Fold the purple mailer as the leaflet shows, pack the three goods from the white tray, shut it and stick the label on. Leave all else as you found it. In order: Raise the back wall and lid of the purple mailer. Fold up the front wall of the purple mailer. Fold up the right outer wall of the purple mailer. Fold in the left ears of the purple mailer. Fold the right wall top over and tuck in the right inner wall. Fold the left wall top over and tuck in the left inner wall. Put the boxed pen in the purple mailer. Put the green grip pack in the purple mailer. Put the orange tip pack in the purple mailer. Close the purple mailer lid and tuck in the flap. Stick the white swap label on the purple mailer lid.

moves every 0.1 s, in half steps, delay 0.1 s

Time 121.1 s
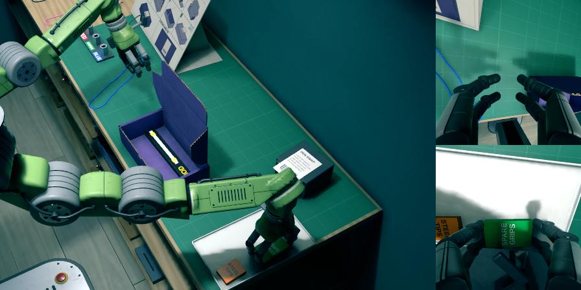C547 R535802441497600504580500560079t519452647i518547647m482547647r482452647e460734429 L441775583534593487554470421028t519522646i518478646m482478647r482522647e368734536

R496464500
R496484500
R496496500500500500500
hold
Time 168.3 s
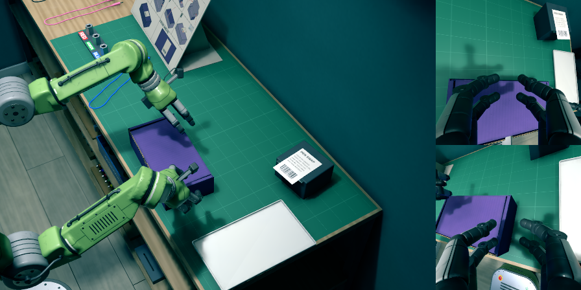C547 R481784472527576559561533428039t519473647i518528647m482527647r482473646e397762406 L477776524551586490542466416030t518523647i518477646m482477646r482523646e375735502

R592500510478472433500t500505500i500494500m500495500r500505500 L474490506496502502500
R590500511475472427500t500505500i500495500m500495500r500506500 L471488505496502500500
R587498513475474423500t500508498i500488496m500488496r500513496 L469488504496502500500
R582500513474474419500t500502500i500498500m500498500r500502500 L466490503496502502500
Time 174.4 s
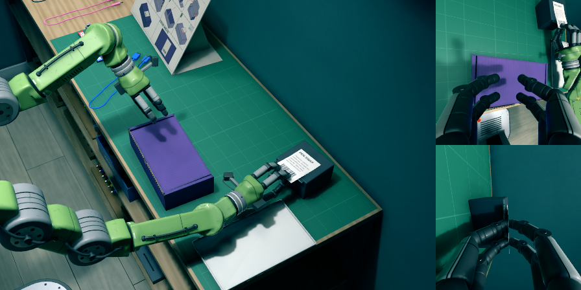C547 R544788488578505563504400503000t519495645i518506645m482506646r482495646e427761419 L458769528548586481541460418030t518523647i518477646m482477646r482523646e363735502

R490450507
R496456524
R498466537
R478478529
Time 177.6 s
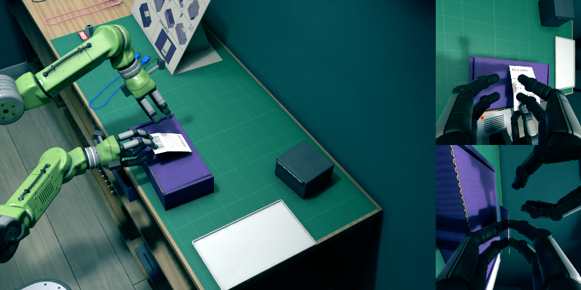C547 R456780506589516543514401507000t519496645i518505645m482505645r482496645e385743408 L465772525538592488543471414030t518523647i518477646m482477646r482523646e376732502

R504510503 L573528453535504534500
R500506500 L552540456525502523500
R497500499 L520550468512500512500
R496498500499500503500 L495550480
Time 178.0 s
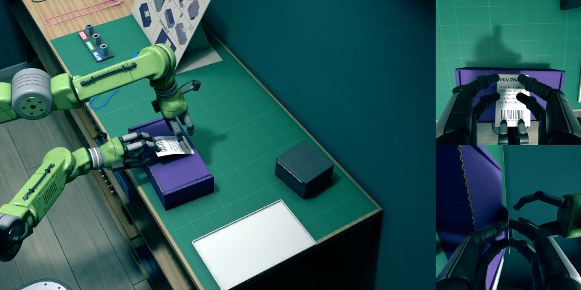C547 R458782507588519543517402508000t519496644i518505645m482505645r482496645e385743409 L478779517516599507544499410030t518523647i518477646m482477646r482523646e392725497

R496500500496500506500 L483540488502500499500
R496502500495500512500 L485524492
R497506499492500515500 L488514495
R499504498493500517500 L494512496
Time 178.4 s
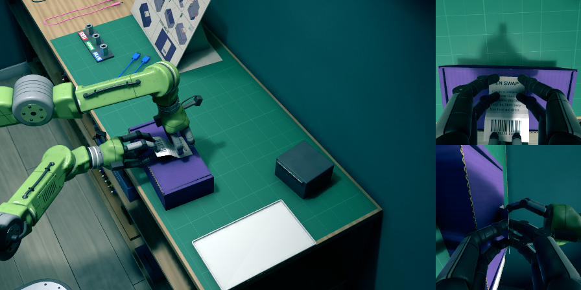C547 R457783507587525542522403511000t519496644i518505645m482505645r482496645e385742409 L475787515516598508544500410030t518523647i518477646m482477646r482523646e390729495

R499506498491500518500 L495514498
R500508500493500517500t500521487i500468478m500466476r500534476 L495516498
R503506501495500512500t500508497i500488495m500487494r500513494 Lm500500501
Rt500499500i500500501m500500501r500500501
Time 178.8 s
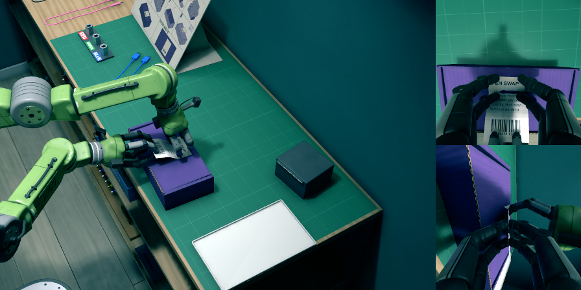C547 R456783506584536541533407516000t519496644i518505645m482505645r482496645e385742409 L475787515516598508544500410030t518523647i518477646m482477646r482523646e389730495

Rt500499500i500501500m500501500r500499500
Rt500499499i500502499m500501499r500499499 Lr500500501
Rt500499499i500502500m500502500r500499499 Lm500499502
Rt500495499i500506500m500507500r500494499
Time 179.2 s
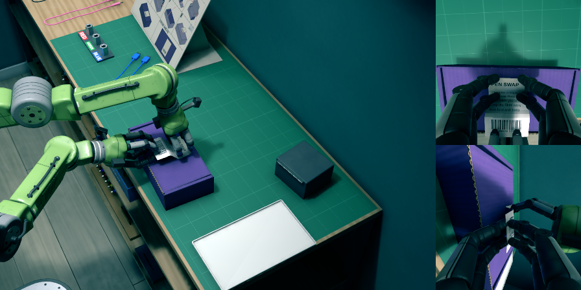C547 R457784507583538541534407516000t519492645i518507645m482507645r482493646e385742409 L475787515516598508544500410030t518523647i518477646m482478646r482522646e390730495

Rt500486501i500514501m500515501r500485500
Rt500478501i500517501m500518501r500477500 Lr500501501
Rt500475501i500517501m500516501r500472500
Rt500478500r500473500 Lm500498501
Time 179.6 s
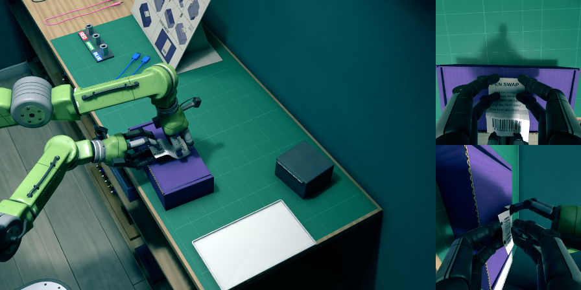C547 R457783507583537541533407516023t518480645i518519646m482520646r482485645e385742409 L475787515516598508544500410030t518523647i518477646m482478646r482522646e390730495

Rt500483500r500474500 Lr500502501
Rr500476501
Rt500500501i500493499m500493499r500497502
Rt500512499i500481495m500481495r500512498 Lr500503501
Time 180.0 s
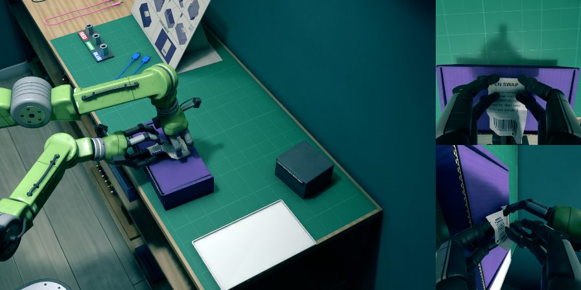C547 R457781507583537541533407517048t518465645i518530647m482529647r482475644e385741409 L475787515516598508544500410030t518523647i518477646m482477647r482522646e390730495

Rt500520496i500471490m500470489r500523493
Rt500509498i500485495m500485495r500510497 Lr500503502
Rt500502501i500498501m500498501r500501502 Lm500498502r500503502
Rt500495503i500508506m500507505r500494505
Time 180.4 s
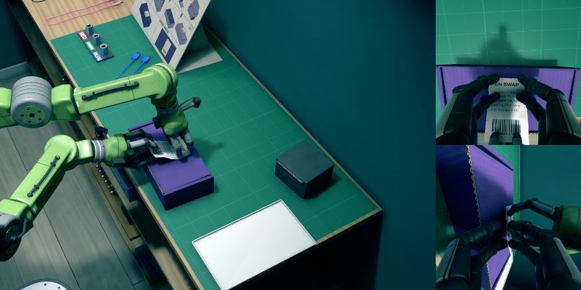C547 R457784507583538541534408517007t518483643i518506640m482507640r482493640e385742409 L475787515516598508544500410030t518523647i518477646m482478646r482522646e390730496

R497498499
R496498497i500505503m500504503r500496503 Lr500504501
R495494498t500499501i500502501 Lm500497501
R495492498t500499501m500501501r500497501
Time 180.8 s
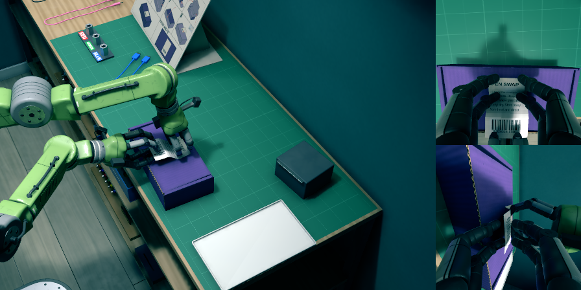C547 R456784506583538541534407517019t518479645i518514645m482513645r482488645e385742408 L475787515516598508544500410030t518523647i518477646m482478647r482523647e390730496

R497488499t500499501i500508501m500509501r500490501
R497488499t500493501i500514501m500514501r500482501 Lm500496501
R496488497t500492501i500514501m500515501r500480501
R496492497t500493500r500483499
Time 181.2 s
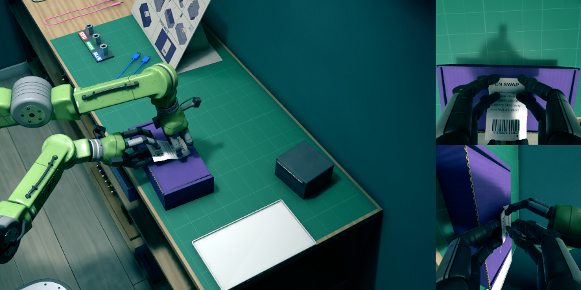C547 R456781506583538541534407517033t518475647i518523647m482523647r482476647e385742407 L475787515516598508544500410030t518523647i518477646m482478646r482522646e389730496

R496492497r500487499
R494494496 Lr500505502
R494496496r500495499 Lm500496502
Rr500499499 L497514499
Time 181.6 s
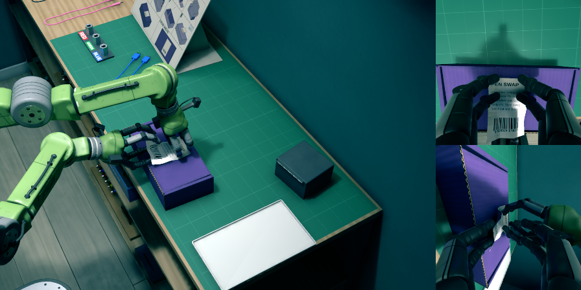C547 R456780506583537541534407516043t518470647i518529647m482530647r482463647e385742407 L475787515516598507544500410030t518523647i518477646m482478646r482522646e389730495

Rt500503499i500495499m500495499r500503499
Rt500508498i500489497m500488497r500511498
Rt500511497i500483495m500483495r500518497 Lm500495502
R494498496t500497501i500505501m500505501r500503501 Lr500505502
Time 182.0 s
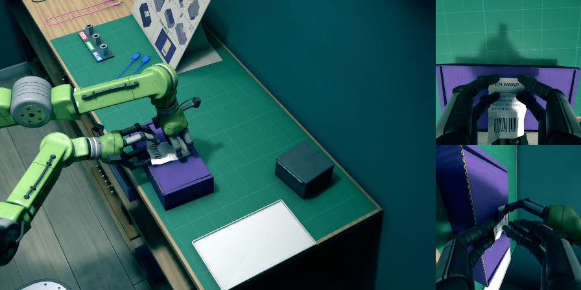C547 R455780506583537541533407516036t518473646i518525646m482525646r482466646e384743407 L475787515516599507544500410030t518523647i518477646m482478646r482522646e390730495

R488498495r500498502e498510492 Le497506499
R482498491
R486498494
Rr500499500 Lr500506502
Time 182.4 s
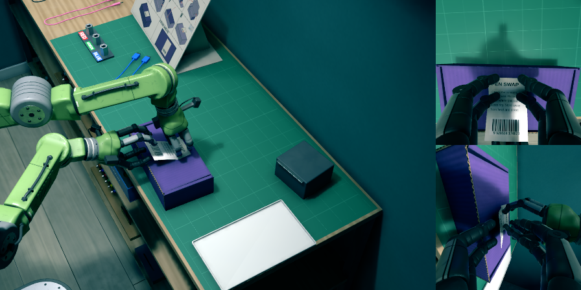C547 R453779505583538541534407517041t518471646i518528646m482528647r482471647e384744405 L475787515516598508544500410030t518523647i518477646m482478646r482522646e390729495

Ri500501500
R500500500 L500500500m500494502
hold
hold
